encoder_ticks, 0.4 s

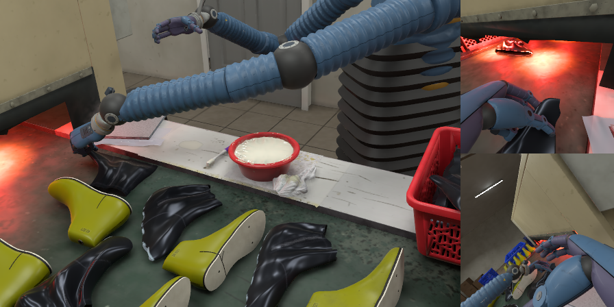R joints 32 38 -20 112 -107 34 -112, 749 -143 1047, 12 99 -5, 99 -12 3, 116, tips 15 -27 139, 23 111 142, 6 111 142, -11 111 137. L joints 82 16 -93 39 -78 31 -147, 1075 80 789, 2 -59 -81, -99 -10 5, 3, tips 18 -30 145, 23 -54 141, 6 -42 142, -9 -36 58. Torso joints 333. Camera 887 1419 1452, -15 -86 -49, -97 21 -7
2412,2475,1822,3327,825,2438,775,116,15,-27,139,23,111,142,6,111,142,-11,111,137,2979,2234,989,2495,1163,2401,378,3,18,-30,145,23,-54,141,6,-42,142,-9,-36,58,333

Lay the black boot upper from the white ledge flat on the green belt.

2412,2474,1822,3327,825,2438,775,116,15,-27,139,23,111,142,6,111,142,-11,111,137,2958,2209,1006,2448,1175,2393,339,5,15,-24,145,23,-66,142,6,-54,142,-9,-33,63,333
